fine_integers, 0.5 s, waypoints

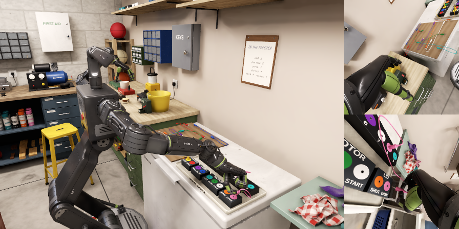R 390 -705 81, -14 -56 -82, 97 -25 1, 1, tips 18 34 106, 19 56 108, 7 45 63, -10 42 56, -22 42 51. L 300 398 367, -1 0 -100, -87 49 1, 96, tips 15 12 123, 21 -106 124, 4 -106 125, -13 -107 122, -28 -104 102. Base. Camera -200 -1198 686, 46 82 -34, 87 -49 0
39035,-70458,8070,21225,16333,-6655,98,1788,3449,10588,1859,5565,10772,656,4530,6276,-986,4205,5610,-2194,4209,5068,29966,39826,36749,15771,-27091,-111,9600,1508,1200,12308,2108,-10566,12423,400,-10619,12530,-1252,-10691,12154,-2812,-10437,10222,0,0,0

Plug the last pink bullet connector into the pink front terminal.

38841,-69692,7154,21227,16332,-6656,0,1817,4009,10287,1976,4845,10366,657,4459,6244,-986,4305,5610,-2158,4212,5054,30044,39856,36720,15764,-27078,-95,9600,1508,1200,12308,2108,-10565,12424,400,-10618,12530,-1252,-10691,12154,-2812,-10437,10222,-6,-34,1
